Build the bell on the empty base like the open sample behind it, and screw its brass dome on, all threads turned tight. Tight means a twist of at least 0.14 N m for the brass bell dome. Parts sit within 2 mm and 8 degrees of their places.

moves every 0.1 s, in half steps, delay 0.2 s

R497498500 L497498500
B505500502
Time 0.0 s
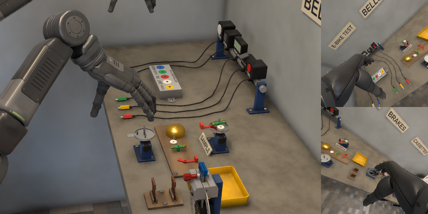C530 R484647497500600500600500509096t515488623i521606624m504606625r487607622l472604602e423639438 L483635623500600500400500491096t515512623i521394624m504394625r487393622l472396602e411630666

B516501507
B530501513
B539502517
B539502517
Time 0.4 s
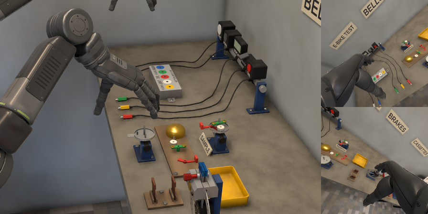C530 R490646500501600500599499511096t515488623i521606624m504606625r487607622l472604602e432639440 L486634626501600500401501489096t515512623i521394624m504394625r487393622l472396602e415629668

B531501514
B517501508
hold
hold
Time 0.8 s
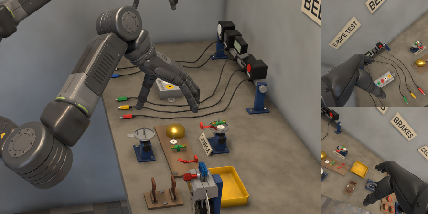C530 R509648509499600500599501515096t515488623i521606624m504606625r487607622l472604602e450639445 L500636634499600500401499485096t515512623i521394624m504394625r487393622l472396602e423629673

hold
hold
hold
hold
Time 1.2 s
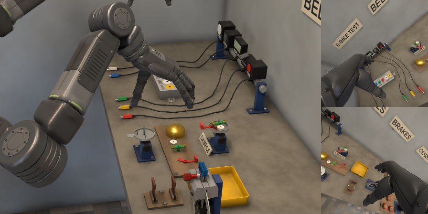C530 R506646508500600500599500515096t515488623i521606624m504606625r487607622l472604602e449639445 L497635634500600500401500485096t515512623i521394624m504394625r487393622l472396602e423629673

hold
hold
hold
hold
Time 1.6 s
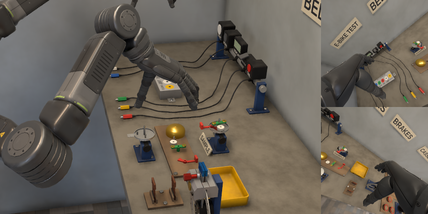C530 R507647508500600500599500515096t515488623i521606624m504606625r487607622l472604602e449639445 L498635634500600500401500485096t515512623i521394624m504394625r487393622l472396602e423629673

Rm500498500
Ri498500500m500481499r500489501l500498501
Ri496500500m500456485r500458494l502476507
Ri495500500m502445462r502437467l506446496
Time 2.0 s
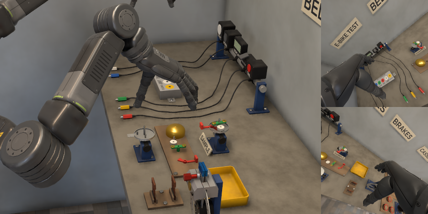C530 R507647508500600500599500515096t515488623i521606624m504601625r487604622l472604603e449639446 L498635634500600500401500485096t515512623i521394624m504394625r487393622l472396602e423630673

Rm502459456r503450448l507439468
Ri498500500m502483469r502477457l505462455
Rl501489465
Rm500499494l500500486
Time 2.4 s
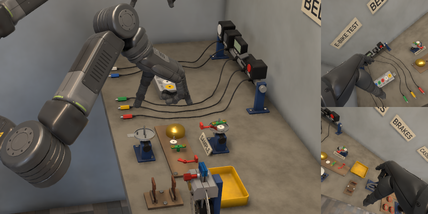C530 R507647508500600500599500515071t515488623i516604624m506544581r490540575l479538577e449639445 L498635634500600500401500485096t515512623i521394624m504394625r487393622l472396602e423630673

Ri500499500m500500496r500501495l500501494
R499498504t500506501i500494501m500500497
R504498511t500511501i500489501
R510506522t500512501i500486501
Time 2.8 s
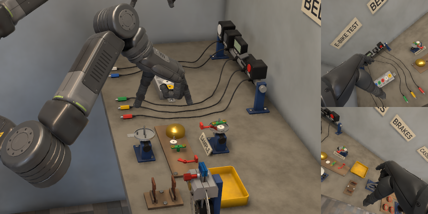C530 R507647509500600500599500515066t515491624i516601625m506544575r490540567l478539560e449639446 L498635634500600500401500485096t515512623i521394624m504394625r487393622l472396602e423630673

R517518533500498500500t500513500i500486500
R523534544t500513500i500487500
R528550553500498500500t500513500i500487500
R533568560500496500500t500513500i500487500
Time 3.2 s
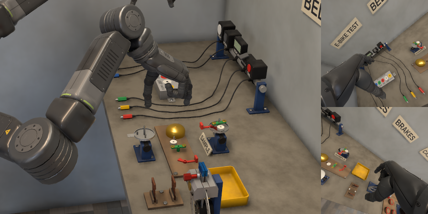C530 R511651515499600500599501516044t515506624i516585625m506544575r490540566l478539560e453640450 L498635634500600500401500485096t515512623i521394624m504394625r487393622l472396602e423630673

R536580563t500511500i500488500
R536588566501498498500t500509500i500495500
R536596566500496497500t500509500i500496500
R534596564t500501500i500496500l501500499
